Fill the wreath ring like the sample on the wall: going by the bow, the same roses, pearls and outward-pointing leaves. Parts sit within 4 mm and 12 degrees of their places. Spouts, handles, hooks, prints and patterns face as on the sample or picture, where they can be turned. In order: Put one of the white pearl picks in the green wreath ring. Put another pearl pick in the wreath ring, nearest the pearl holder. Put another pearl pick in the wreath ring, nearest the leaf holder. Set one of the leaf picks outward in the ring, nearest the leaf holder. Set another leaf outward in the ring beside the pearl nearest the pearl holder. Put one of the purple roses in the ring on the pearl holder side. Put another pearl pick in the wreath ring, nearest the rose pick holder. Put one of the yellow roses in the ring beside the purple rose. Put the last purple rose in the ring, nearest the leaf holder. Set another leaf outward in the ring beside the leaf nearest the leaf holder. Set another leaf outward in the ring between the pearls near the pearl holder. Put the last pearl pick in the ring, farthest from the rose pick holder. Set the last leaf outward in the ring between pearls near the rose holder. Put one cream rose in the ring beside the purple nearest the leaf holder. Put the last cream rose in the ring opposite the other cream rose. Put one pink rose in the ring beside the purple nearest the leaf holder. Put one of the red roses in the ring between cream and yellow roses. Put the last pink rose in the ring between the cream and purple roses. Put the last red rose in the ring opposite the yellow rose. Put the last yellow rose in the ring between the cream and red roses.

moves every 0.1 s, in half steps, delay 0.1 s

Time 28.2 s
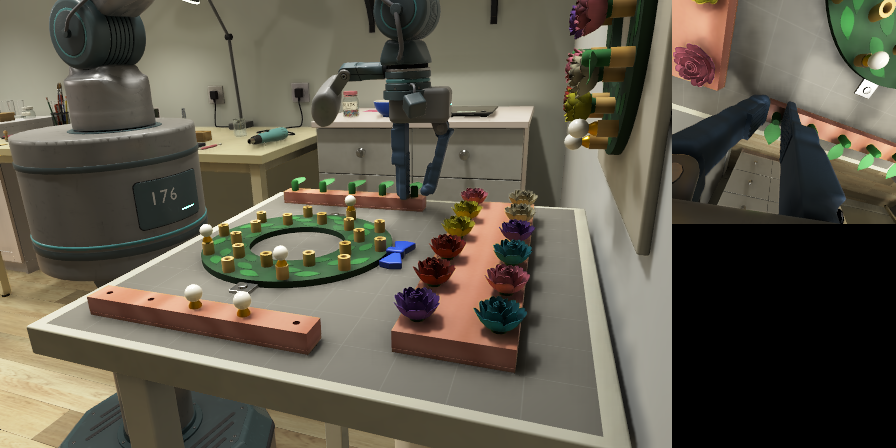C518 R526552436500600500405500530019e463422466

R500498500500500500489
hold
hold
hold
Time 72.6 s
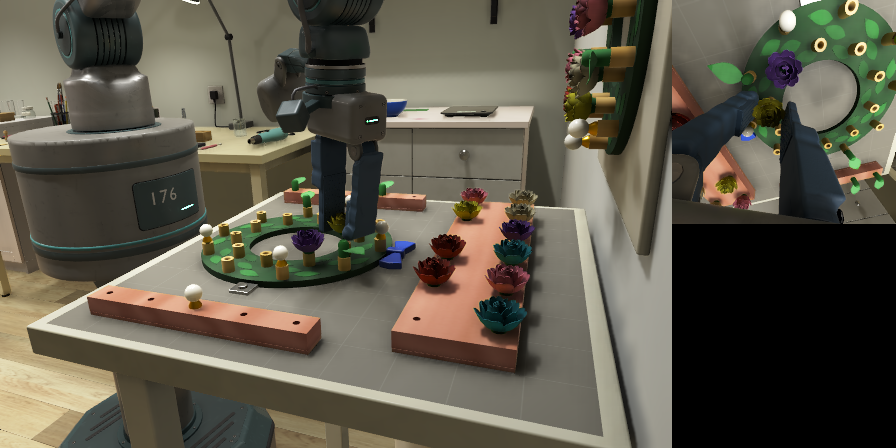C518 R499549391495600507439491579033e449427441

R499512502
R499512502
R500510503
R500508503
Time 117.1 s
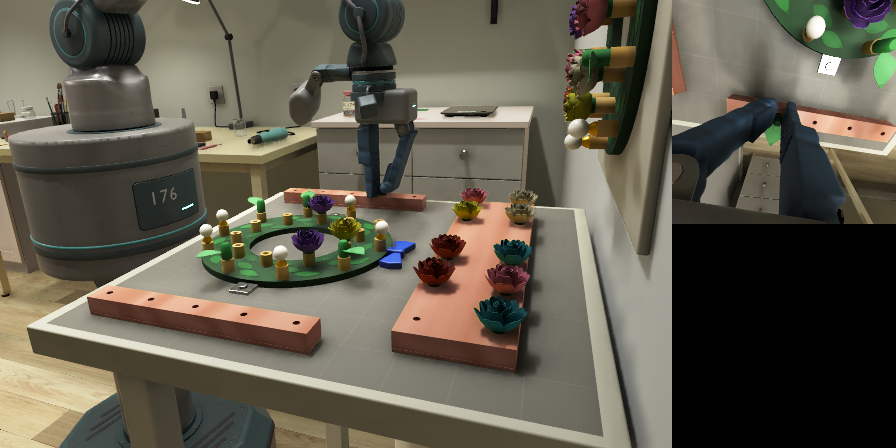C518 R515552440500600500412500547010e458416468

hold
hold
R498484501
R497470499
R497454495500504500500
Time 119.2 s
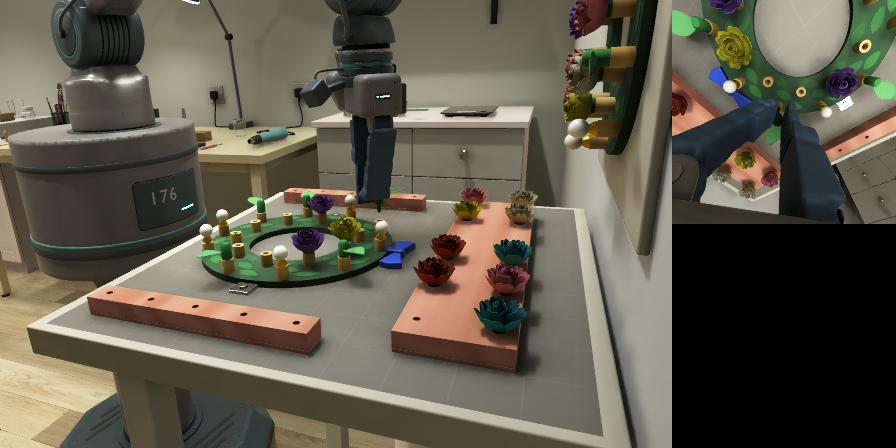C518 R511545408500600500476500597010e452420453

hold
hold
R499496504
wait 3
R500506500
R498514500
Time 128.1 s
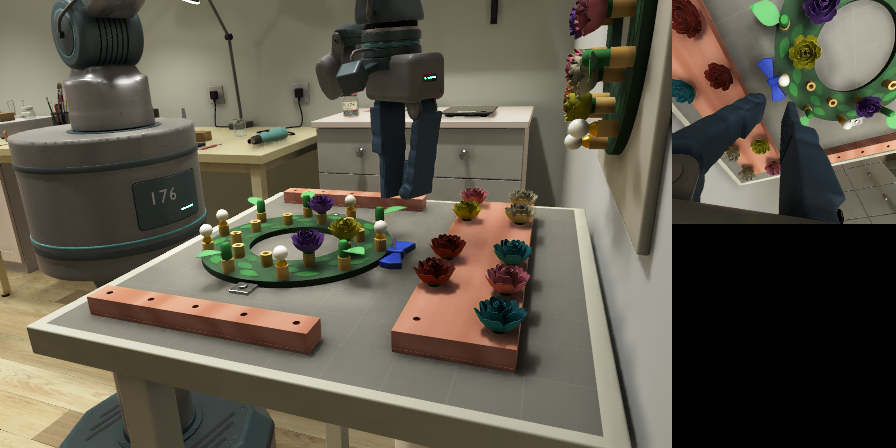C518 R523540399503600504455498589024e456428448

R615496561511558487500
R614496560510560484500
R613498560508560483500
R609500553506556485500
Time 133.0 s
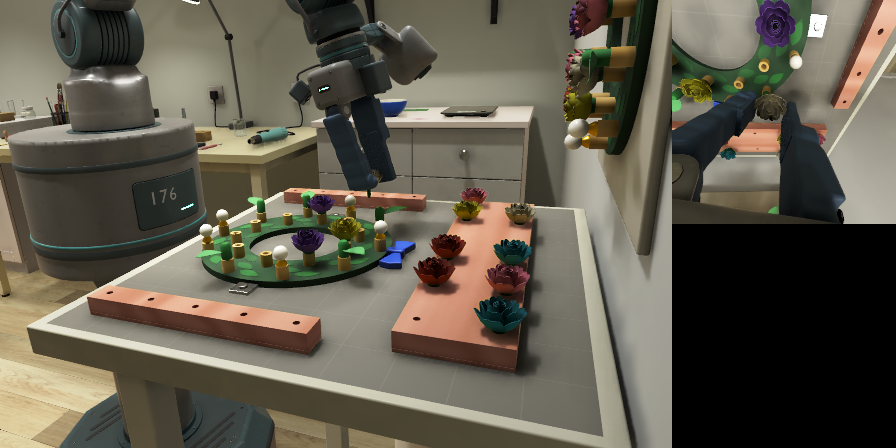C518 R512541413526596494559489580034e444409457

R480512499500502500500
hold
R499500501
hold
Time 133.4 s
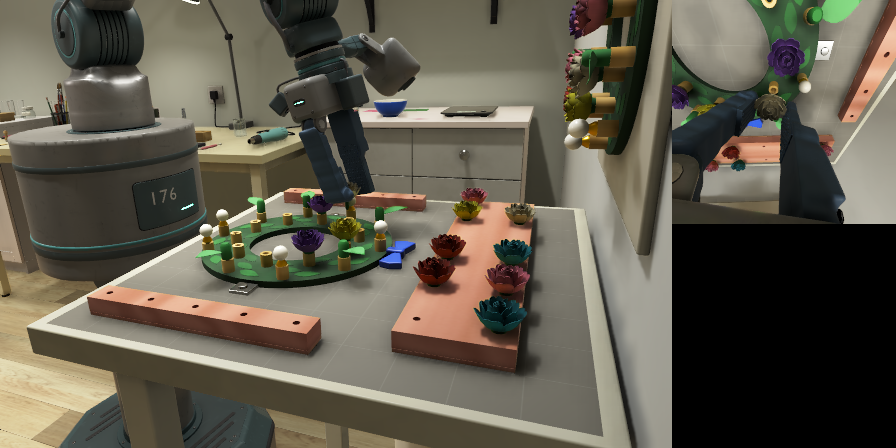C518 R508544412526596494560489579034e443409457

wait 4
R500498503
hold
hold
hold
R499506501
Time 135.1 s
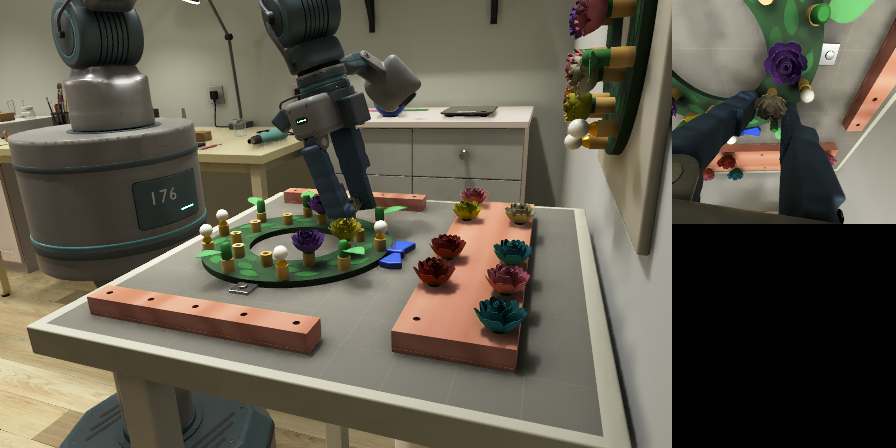C518 R508550413526596493560490579033e446413455

hold
hold
hold
R499496501500500500500
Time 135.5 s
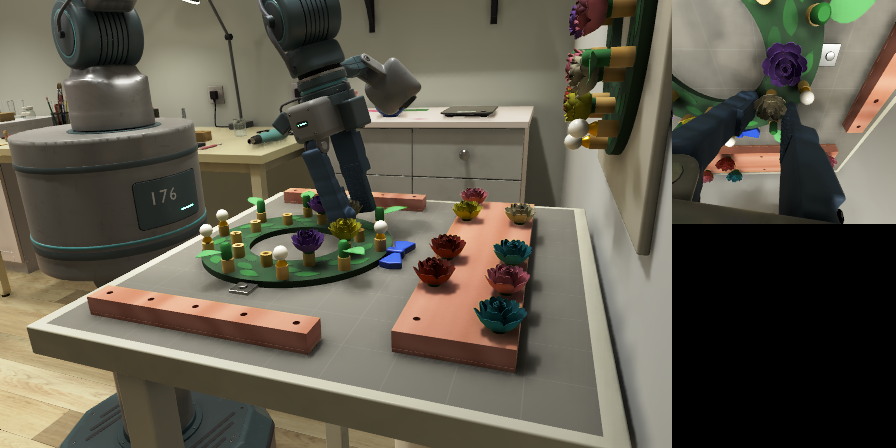C518 R508550413526596493560489579033e446413455

hold
hold
hold
R499498501
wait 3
R499498501500500500510
hold
hold
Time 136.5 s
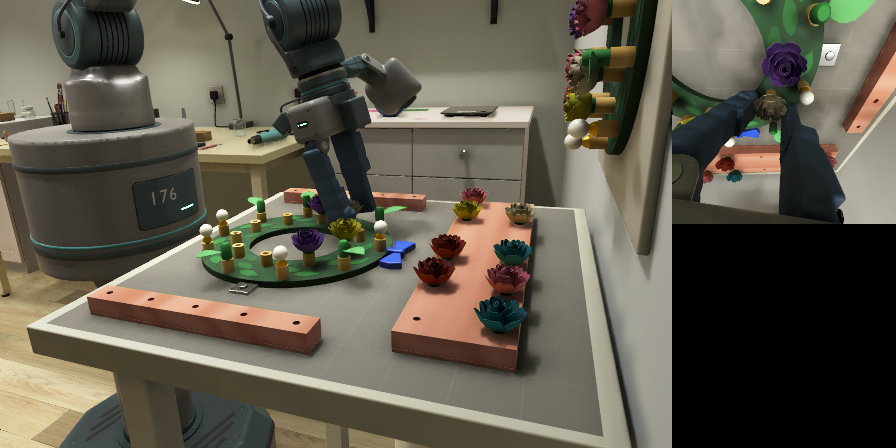C518 R508550413526596494560489579033e446413455

hold
hold
hold
R500482503
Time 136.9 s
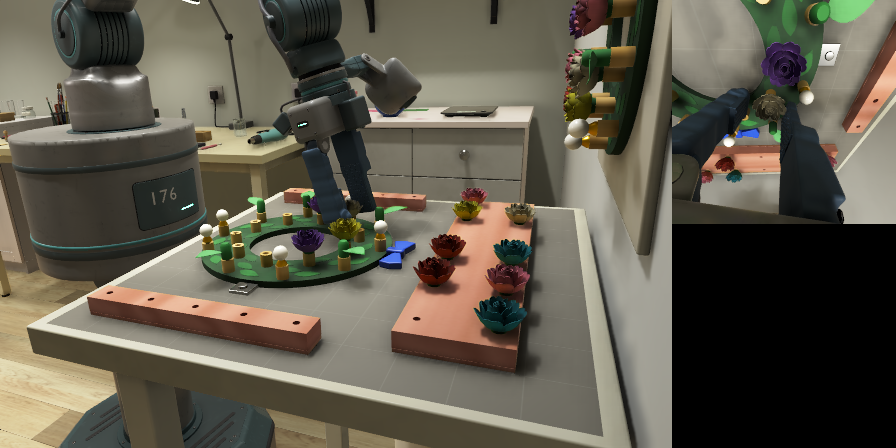C518 R508550413526596494560489579043e446413455

R501466504
R513450502500498500500
R530450497500496500500
R560464489500492500500
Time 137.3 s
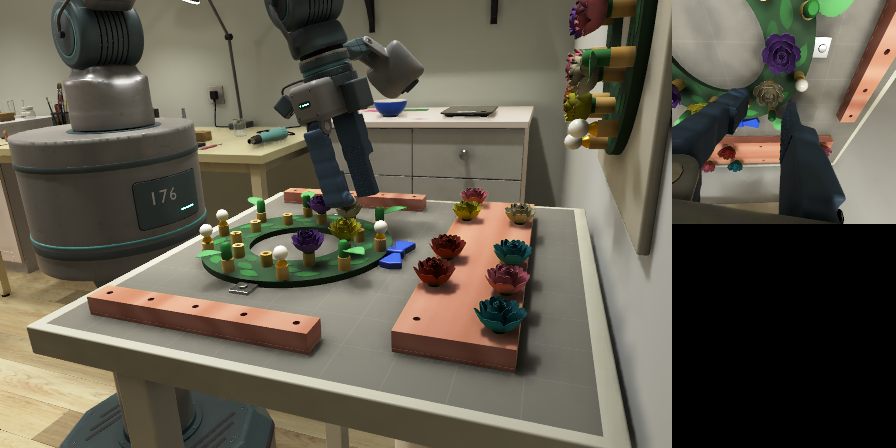C518 R511542413526596494559489580043e444410457

R584484487500488500500
R601496483500486500500
R606498482500486500500
R607496482500486500500
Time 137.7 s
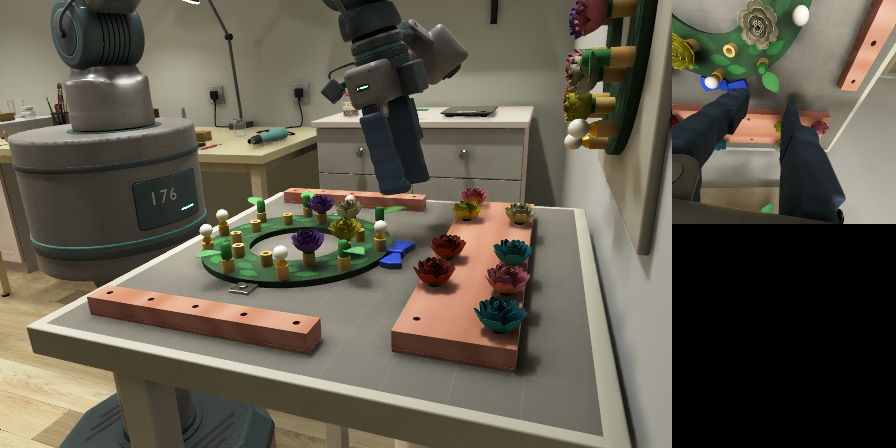C518 R531540409525597496552490585043e454419455

R606496483499486498500
R601498485499486498500
R592502484499486498500
R574508488501490497500
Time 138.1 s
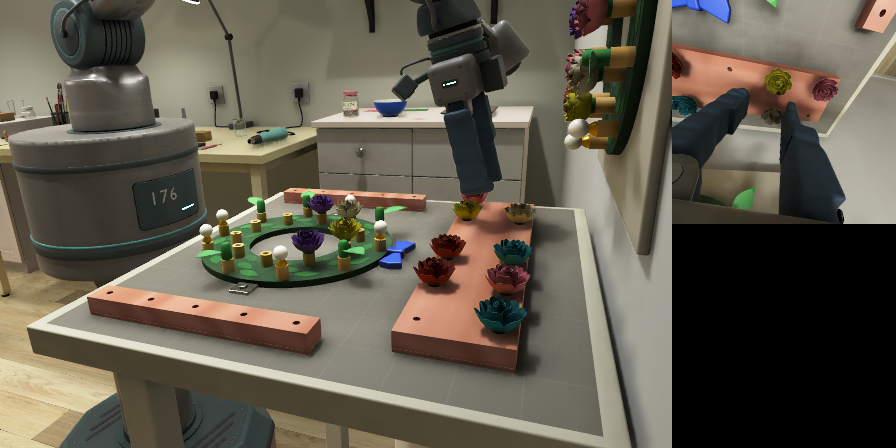C518 R552541405525597499543490590043e465434453

R554510490501492497500
R529508495
R512506498
R503502501
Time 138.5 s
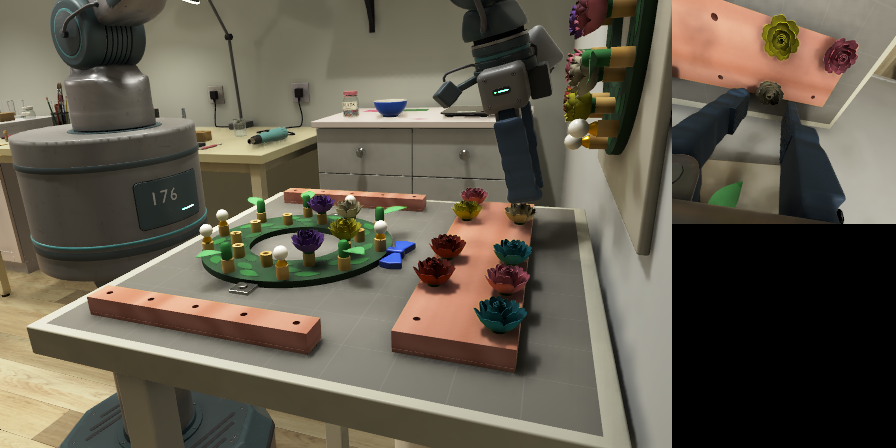C518 R560543404526597500539489591043e469443451

R500500500499500498500
hold
R498496501
hold
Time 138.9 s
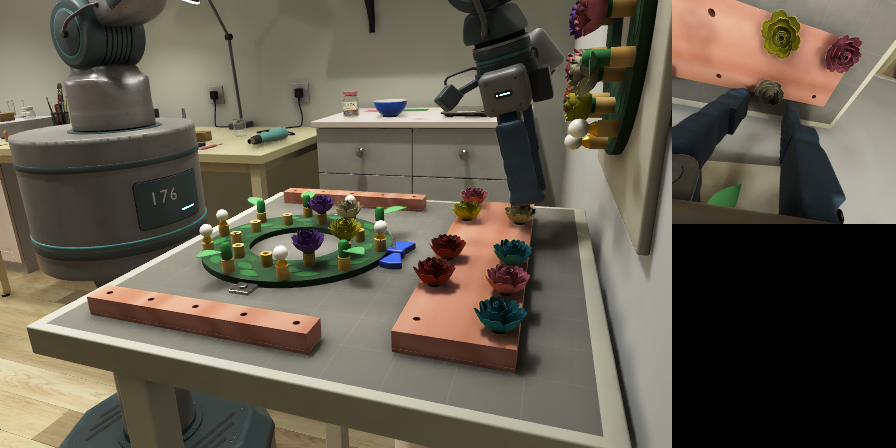C518 R561543404526597500539489591043e469444451

hold
hold
R496496502
hold
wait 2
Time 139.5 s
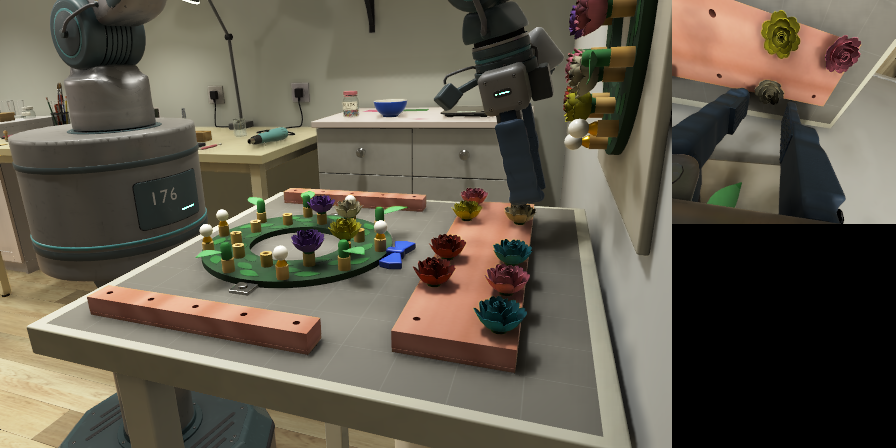C518 R560543404526596500539489591043e469443451

R498508501
R498516501
R498524501
R498524501
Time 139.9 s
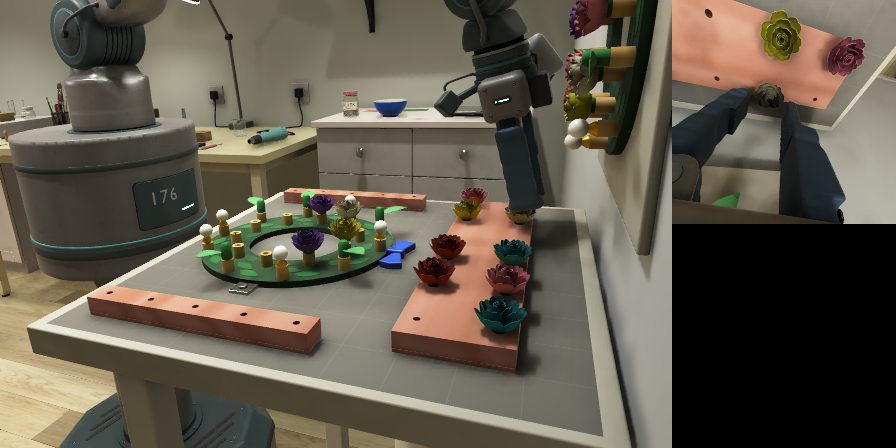C518 R561546404526597500539489591043e470445451

R496524500
R497518499
R496510497
R496504497
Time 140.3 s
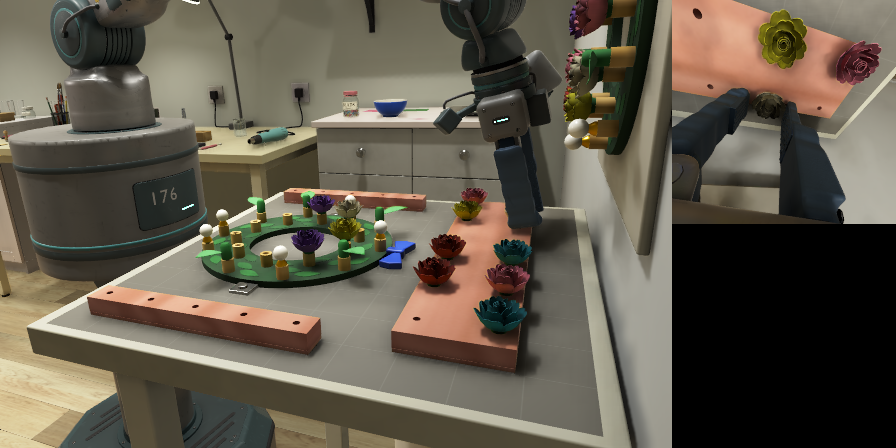C518 R560551403526597500539489591043e470447450

hold
hold
R498498501500500500488
hold
hold
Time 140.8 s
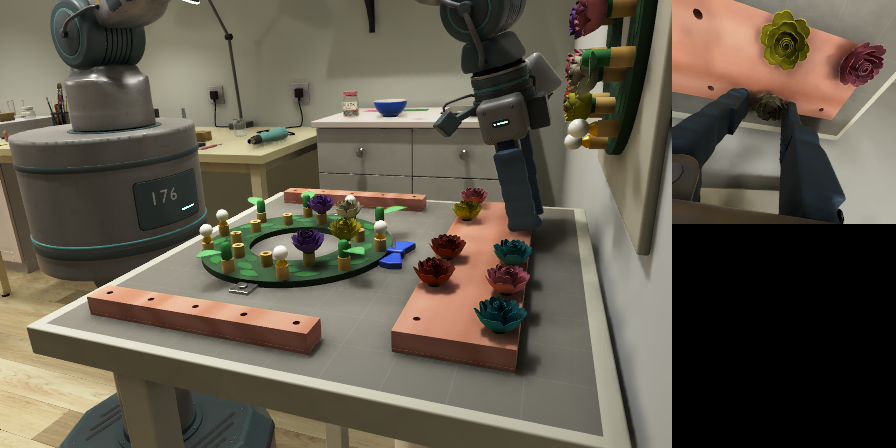C518 R560551403526597500539489591043e470448450

hold
hold
hold
R496484502500500500496
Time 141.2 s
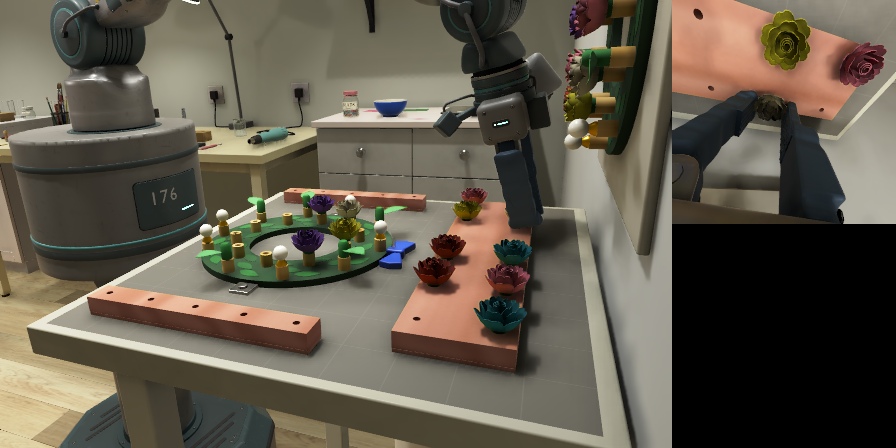C518 R560551403526597500539489591034e470448450

R496470502
R491452500499498498500
R479446500500494500500
R449454497500488500500
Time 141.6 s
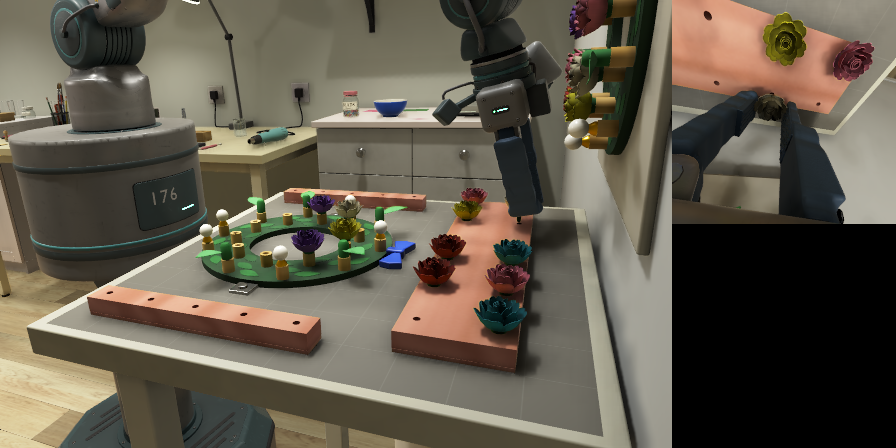C518 R559545403527596500538489592033e468442451

R419470494500480500500
R395484492500474500500
R385492490501470502500
R381498490501470502500
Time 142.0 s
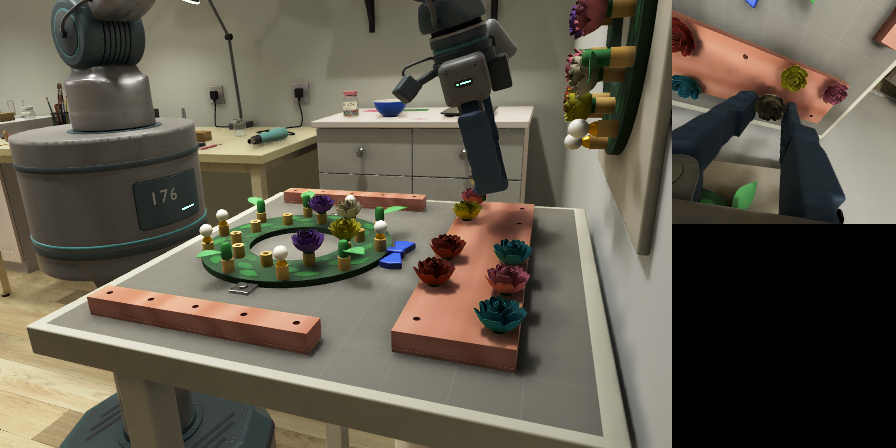C518 R542539402527596504524490597033e457428449

R382498490501470502500
R381498492500470502500
R382498491500470502500
R382498491500470502500
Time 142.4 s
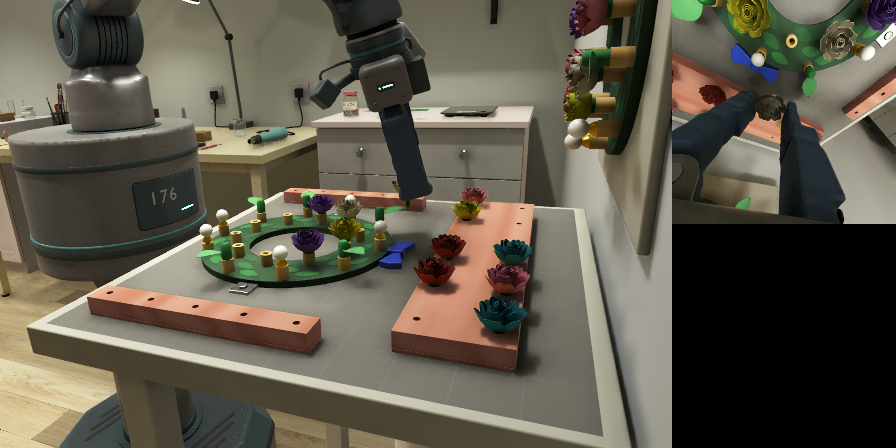C518 R518539399526596509502490599033e445419446

R383498491500470502500
R382498492500470502500
R382500492500470504500
R388500492500472504500
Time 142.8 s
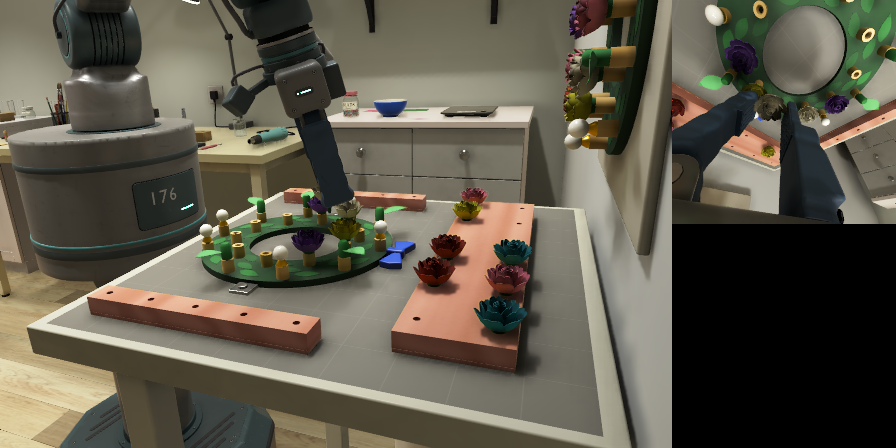C518 R493539397523596514481490598033e434413443

R398506493502474502500
R418512494500478502500
R437518495500484502500
R465516498499492502500
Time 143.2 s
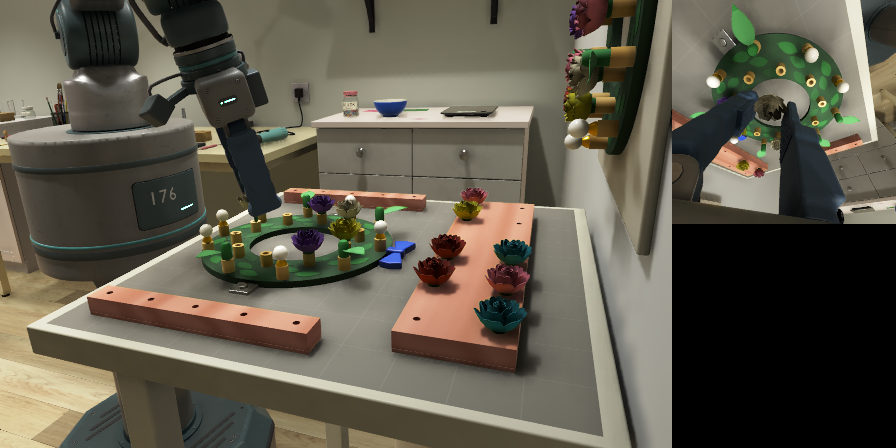C518 R474542395520596518464490593033e426411440

R483512501499496502500
hold
R497500501
R499498502
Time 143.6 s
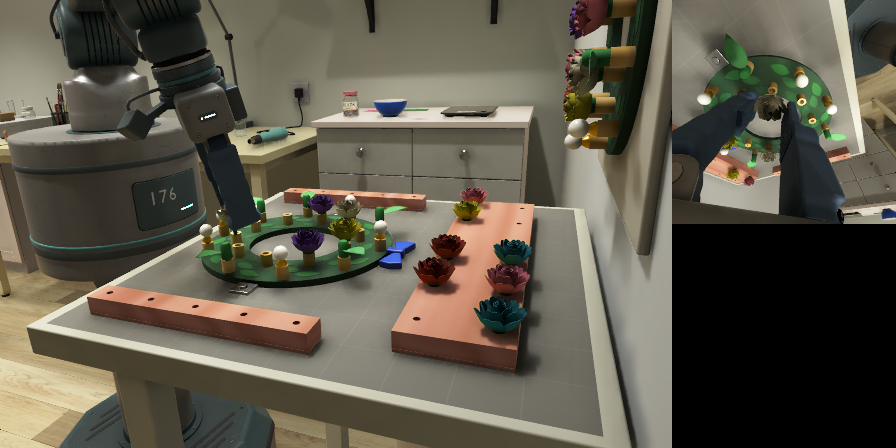C518 R471544395518597519461490592033e426412439

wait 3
R501496503
hold
R501498503
hold
hold
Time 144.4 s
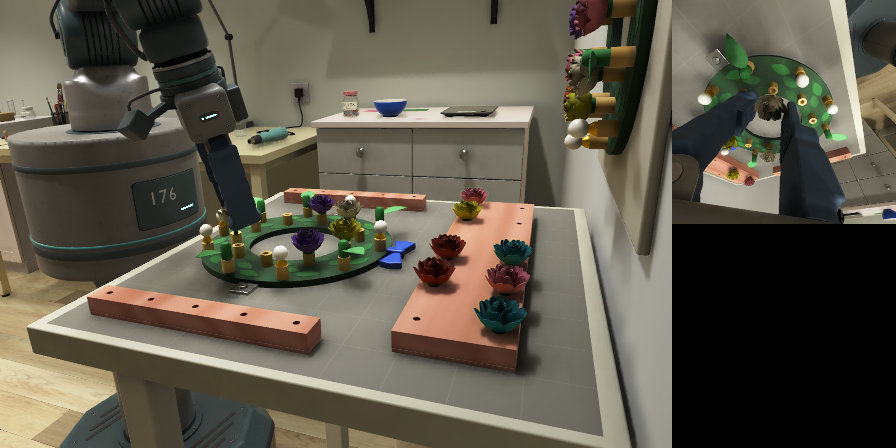C518 R471544395518597519461490592033e426412439

hold
R499504504
R498512506
R498518506
R499516504
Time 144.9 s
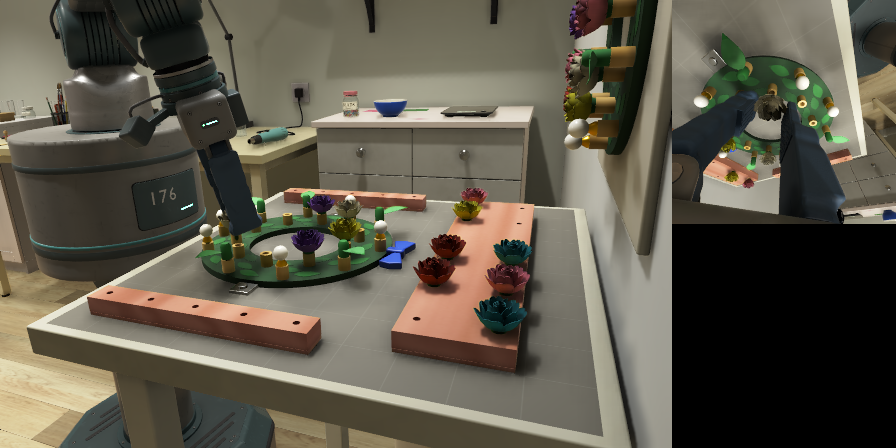C518 R471547395518597519461490592033e427413438

R499516502
R499514502500500500500
R499512502
R499512502
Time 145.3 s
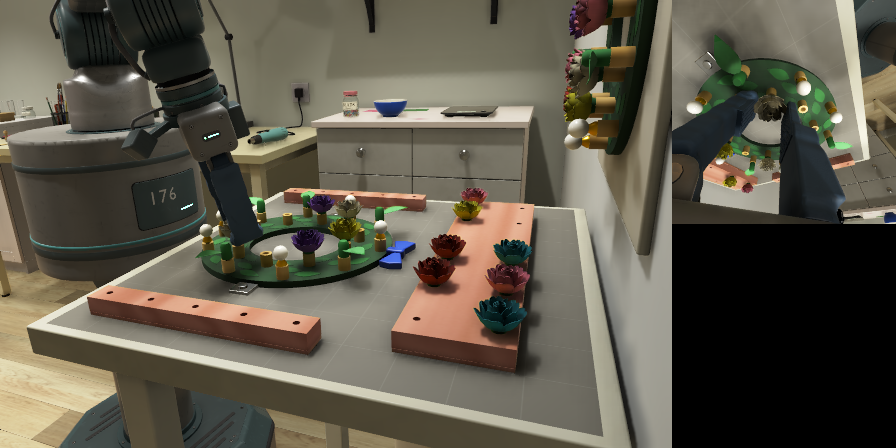C518 R471549395518597519462490592032e428415437

R500510500
R500508500500500500496
R500506500500500500490
R501504498500500500510
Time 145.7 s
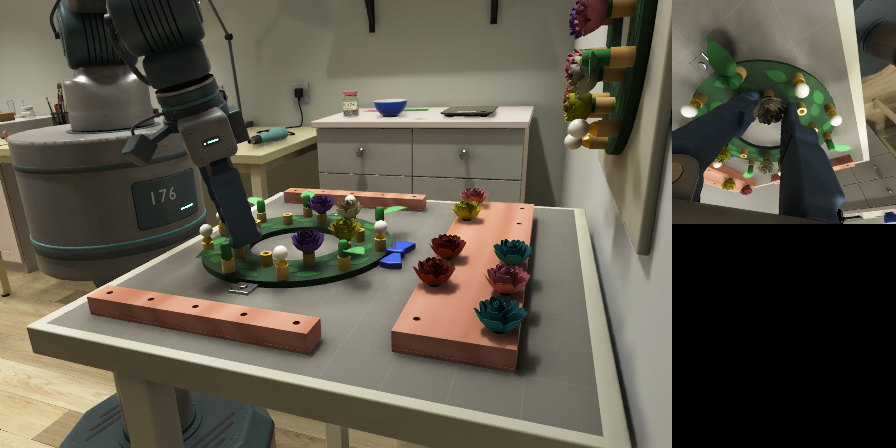C518 R470550396518596519462489592030e428415436

hold
hold
hold
hold
hold
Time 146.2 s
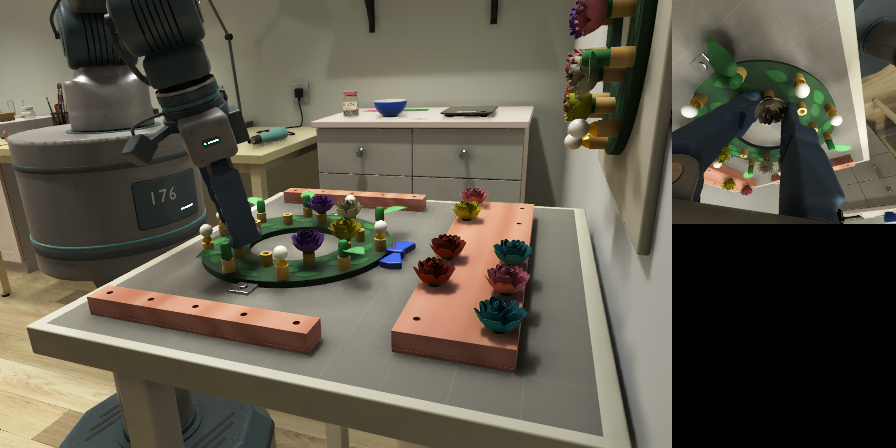C518 R470550396518596519462489592032e428415436

R502504501498500499497
R501500503498500499490
hold
hold
